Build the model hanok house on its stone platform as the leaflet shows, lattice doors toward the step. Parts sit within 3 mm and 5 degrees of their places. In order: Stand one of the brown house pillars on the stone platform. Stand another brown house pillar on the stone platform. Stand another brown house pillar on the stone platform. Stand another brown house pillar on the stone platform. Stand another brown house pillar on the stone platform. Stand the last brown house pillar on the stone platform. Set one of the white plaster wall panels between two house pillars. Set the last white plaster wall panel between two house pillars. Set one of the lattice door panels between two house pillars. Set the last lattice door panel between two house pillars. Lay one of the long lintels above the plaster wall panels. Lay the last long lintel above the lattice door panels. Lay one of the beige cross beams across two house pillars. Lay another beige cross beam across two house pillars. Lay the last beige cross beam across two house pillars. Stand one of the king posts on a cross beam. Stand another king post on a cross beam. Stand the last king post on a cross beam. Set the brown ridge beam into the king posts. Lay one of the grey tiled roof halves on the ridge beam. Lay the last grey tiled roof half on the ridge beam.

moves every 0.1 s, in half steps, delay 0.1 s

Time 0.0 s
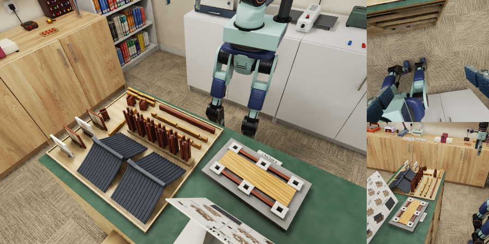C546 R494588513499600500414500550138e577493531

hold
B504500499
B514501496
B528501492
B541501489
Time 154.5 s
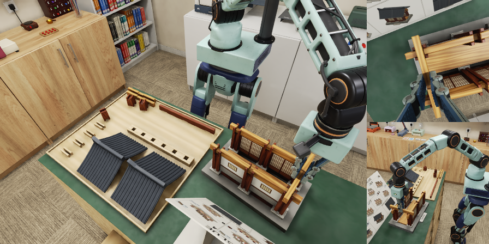C546 R567632324499600499427500568011e551534406

R500508500
R500510500
R500510500
R500510500
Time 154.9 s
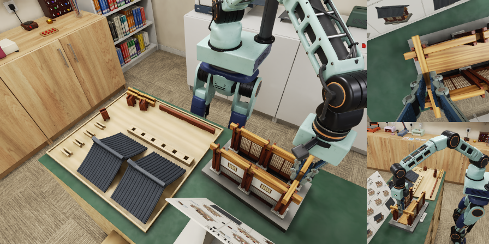C546 R567634324499600499427500568011e551535406

R500508500
R500506500
hold
hold
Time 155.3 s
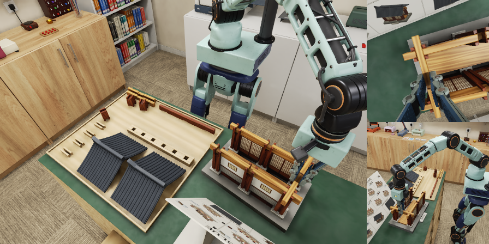C546 R567635324499600499427500568011e552536406

R500504500502500499515
hold
hold
hold
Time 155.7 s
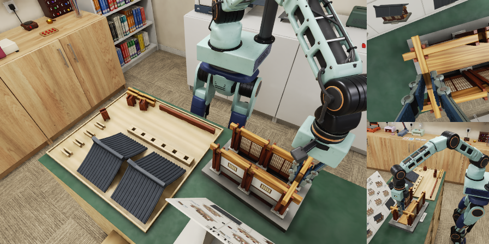C546 R567636324499600499427500568020e552536405

hold
hold
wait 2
R498476501
R495454504500502500497
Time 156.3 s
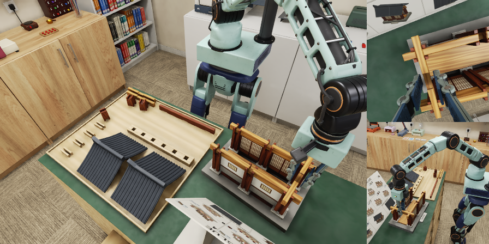C546 R567635324499600500427500568026e551536405

R485454516500508500500
R471468531501514502500
R451480551501522502500
R436484568500528500500
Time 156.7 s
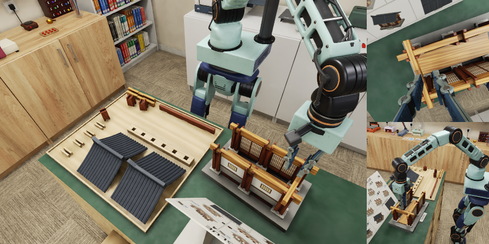C546 R562627329499600499432500574023e550529410

R428490578500530500500
R427494579500530500500
R425500580503528500500
R425502580503526500500
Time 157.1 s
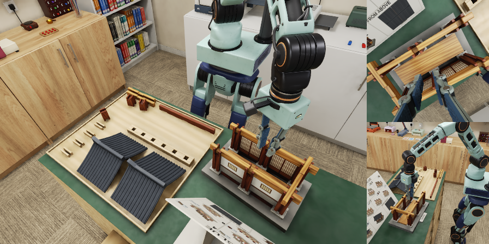C546 R547625345499600499450501587023e544515422

R425504580503526500500
R425504580501526502500
R427506579501526502500
R425508580503526500500
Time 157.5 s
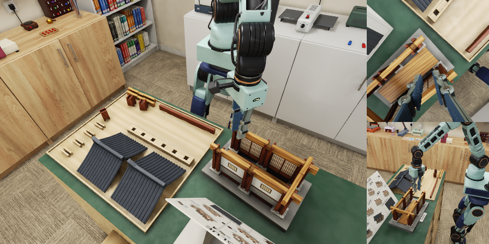C546 R530626363499600499469501595023e539507433

R426510582503524500500
R427510579501524502500
R427512579501524502500
R425512580503524500500
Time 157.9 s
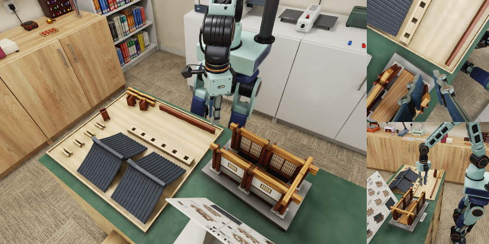C546 R514628380499600499487501599023e535501443

R425514580502524499500
R427514579500524500500
R427516579501526502500
R427516579501526502500
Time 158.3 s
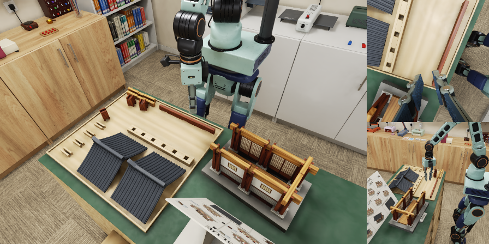C546 R497632398500600499505501600023e530499450

R426518578501524502500
R427520579501524502500
R428522578501526502500
R427522576501526502500
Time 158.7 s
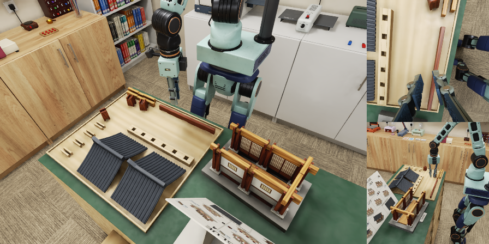C546 R481636415499600500524500597023e524499453

R427524576501528502500
R428530578500528500500
R433534574500530500500
R437536566501530502500
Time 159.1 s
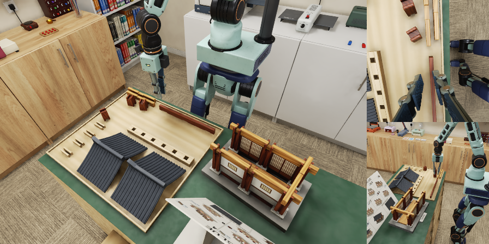C546 R465642432500600500544500590023e515501453

R454536549501522502500
R471534531501514502500
R486522515
R495508504501502502500
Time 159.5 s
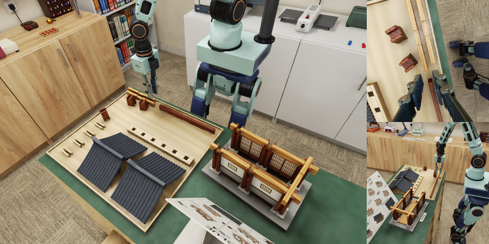C546 R456649442500600500557500582023e505506451

hold
hold
hold
R501510494500502500500
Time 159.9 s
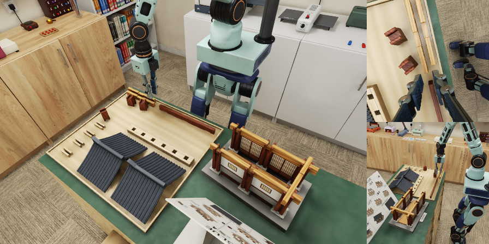C546 R456650442499600501557500582023e504506450

R500522490
R498534491
R500540497498500501500
R500542500
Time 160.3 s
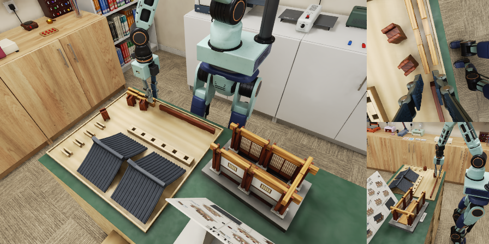C546 R456655440499600501558500581023e501509448

R501538502
R500530500
R500522500
R500512500
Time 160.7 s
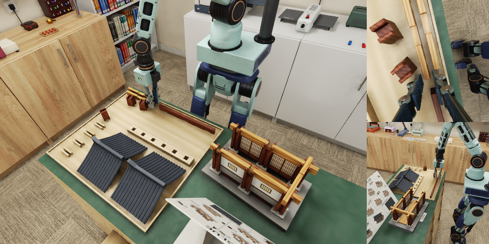C546 R456663440499600500558501581023e494513446

hold
hold
R502500499500500500477
hold
R500500500
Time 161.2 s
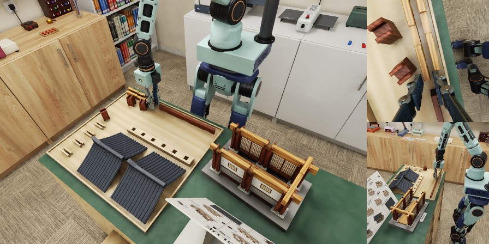C546 R456664440499600500558501581021e493514446

hold
hold
hold
hold
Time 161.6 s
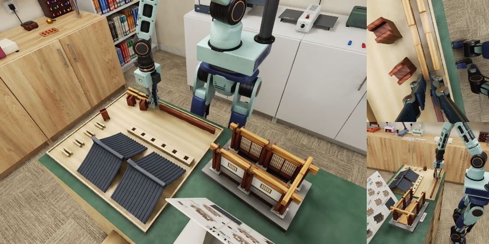C546 R456664440499600500558501581011e493514446

hold
R500474500
R506448498500498500500
R524438492500490500500
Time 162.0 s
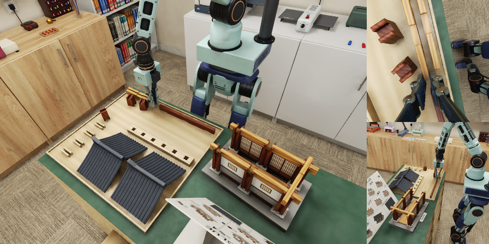C546 R456660440498600500558501582011e495513446

R545442484502480499500
R567444473502472499500
R581448465502468499500
R591452458502468499500
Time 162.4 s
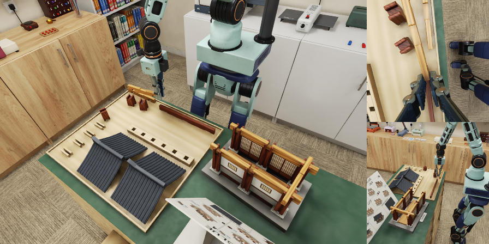C546 R467647435498600500544501590011e509504451

R591460455502468499500
R592464452502468499500
R592464449499470498500
R590466446499470498500
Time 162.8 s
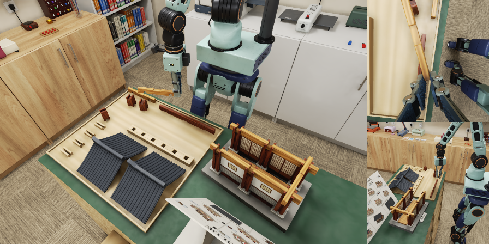C546 R488638425498600500521500598011e525497458

R587470443500470497500
R586474439500470497500
R586474439499470498500
R586474434499470498500
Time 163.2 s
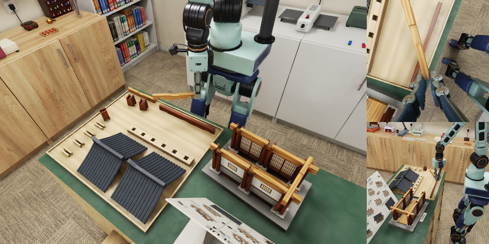C546 R507632413498600500499500600011e533495463

R583478434500470497500
R582480429500470497500
R581480428499472498500
R581482428499470498500
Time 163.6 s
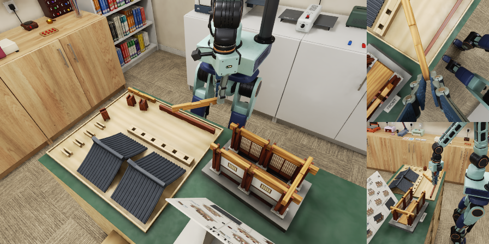C546 R525627398498600500476500597011e537495461

R580484423499470498500
R576488421499470498500
R575490420499468498500
R572494419499466498500
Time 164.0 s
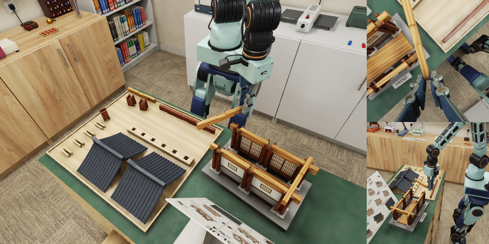C546 R543623382498600500454499589011e541498452

R568498417499466498500
R561504420499466498500
R552510429499468498500
R536518448499476498500
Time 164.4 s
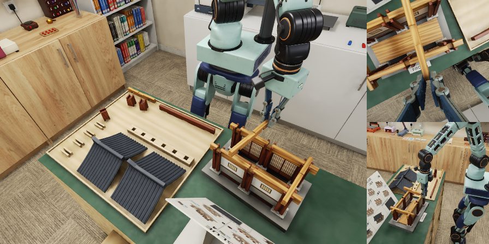C546 R557623364499600500433499574011e544504438

R523522468497486500500
R509516486497494500500
hold
hold
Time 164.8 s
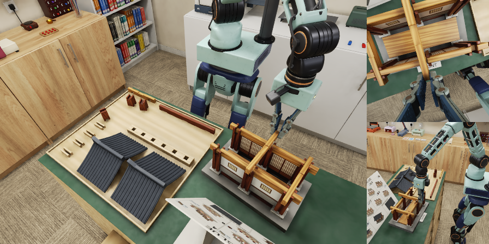C546 R562627358499600499426500568011e546509430

hold
hold
R500502500
R500506500
R500510500498498501500
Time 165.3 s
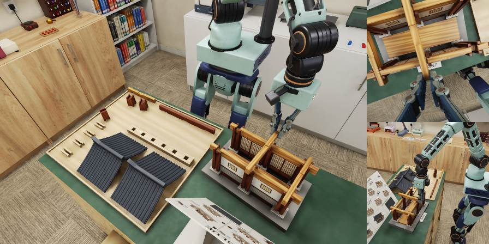C546 R562627358499600499426500568011e546509430

R498510501
R498510501500500500500
R500510500
R499510498
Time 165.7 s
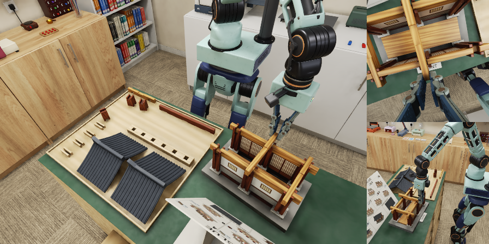C546 R561629358499600499426500567011e546509430

R500508500
R500510500
R500510500
R500510500
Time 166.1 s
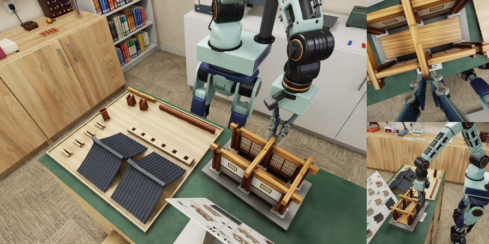C546 R561632358499600499426500567011e546510429

R500510500
R500510500
R500512500
R500516500
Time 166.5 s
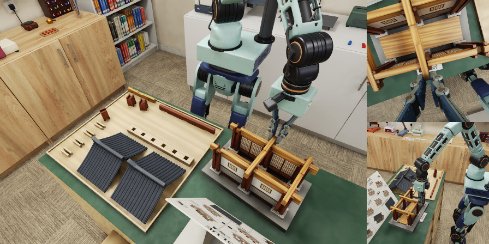C546 R561633358499600498426500567011e547511428

R500520500
R500522500
R500500497500500500500
hold
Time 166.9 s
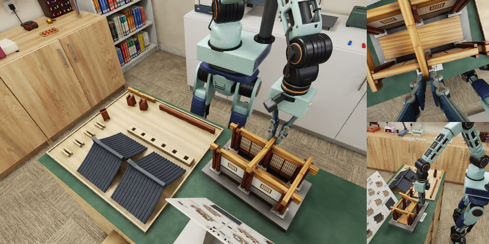C546 R562634358498600498426500567011e547511428

hold
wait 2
R500500500
R500506500502500499500
R500510500
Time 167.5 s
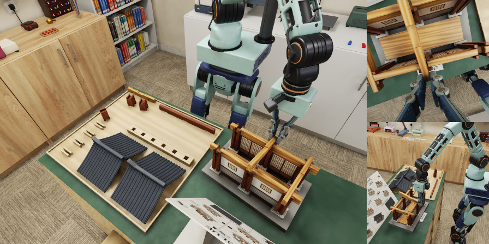C546 R561633358498600498426500567011e547511428

R500512500
R500514500
hold
hold
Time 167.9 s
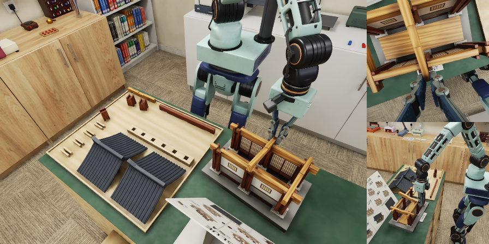C546 R561634358498600498426500568011e547511427

R501510502
R501508502502498499515
hold
R502502499502500499500
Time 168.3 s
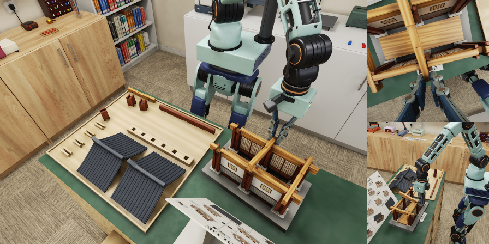C546 R562634358498600498426500567014e547511427

hold
R500498500
hold
hold
R500478500
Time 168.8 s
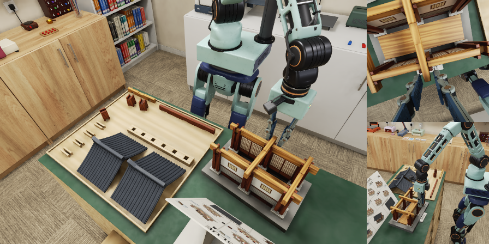C546 R562635358499600499426500567026e547511427

R499456498500500500503
R494452495
R486462488
R473470470
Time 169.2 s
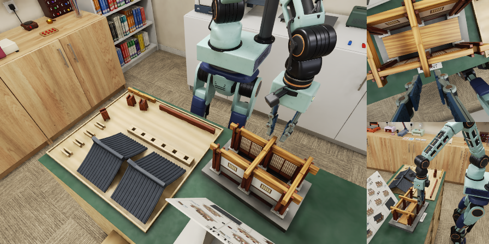C546 R561628358499600498426500567029e546509430

R459478455
R450490445
R447500445502502499500
R458512457
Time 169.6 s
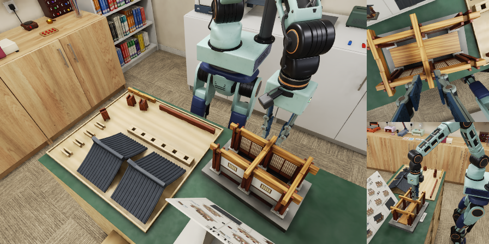C546 R553622349499600499426500567029e543511427

R471518471
R488514487
hold
R500500500
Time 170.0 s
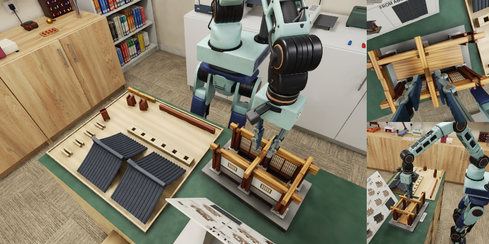C546 R546625342500600500426500568029e540516421

hold
R500502500
R501510502
R501520502
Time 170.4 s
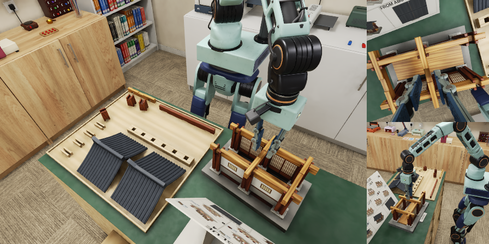C546 R546625342499600499426500568029e540516421

R498526501
R498526501
R500522500
R502518499
